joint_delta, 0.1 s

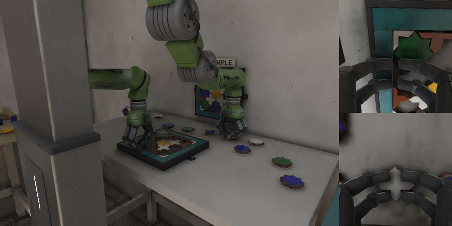R joints -6 16 17 51 148 102 58, 548 -150 8, 0 0 -100, -10 99 0, 12, tips 18 -14 131, 18 14 131, -18 14 131, -18 -14 131. L joints -58 -44 35 99 35 -110 -88, 186 30 27, 0 0 -100, 100 -1 0, 6, tips 18 11 130, 18 -11 130, -18 -11 130, -18 11 131. Torso joints 842. Base. Camera -310 -590 362, 70 66 -25, 68 -73 -1

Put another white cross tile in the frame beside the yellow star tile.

R500501499499501499500488t500501498i500495498m500495497r500506497 L554485521520519463490515t500508500i500492500m500492500r500508500
